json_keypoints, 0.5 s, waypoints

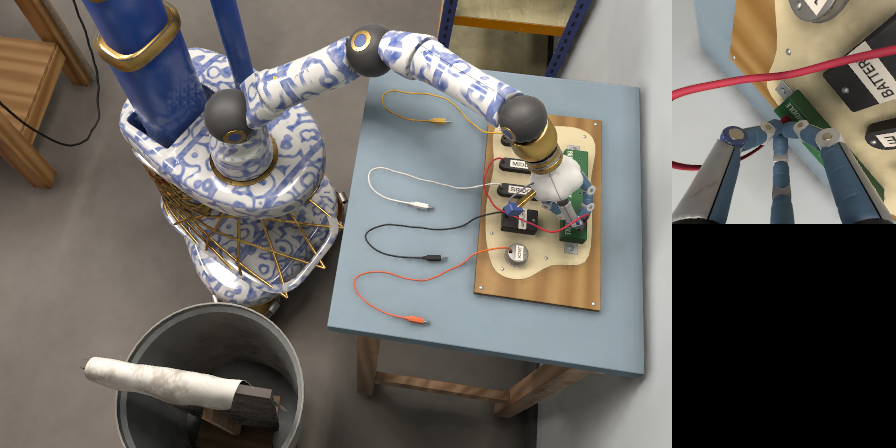R 742 181 66, 62 3 -78, -51 78 -37, 2, tips 0 -10 146, 4 3 144, -12 2 146. Base. Camera 707 -436 1163, -26 29 -92, 80 60 -3
{"arm": {"points": [666.8, 176.8, 159.6, 747.4, 172.2, 70.1, 736.1, 189.5, 61.8], "thumb": [0.0, -10.1, 146.4], "index": [4.2, 2.9, 144.2], "middle": [-11.9, 1.9, 146.0]}, "base": [0.0, 0.0, 0.000]}

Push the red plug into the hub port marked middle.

{"arm": {"points": [668.5, 177.8, 155.4, 746.8, 174.0, 64.0, 736.4, 189.8, 56.6], "thumb": [0.0, -6.1, 144.5], "index": [2.5, 1.5, 142.7], "middle": [-5.5, -0.3, 143.8]}, "base": [0.0, 0.1, 0.000]}
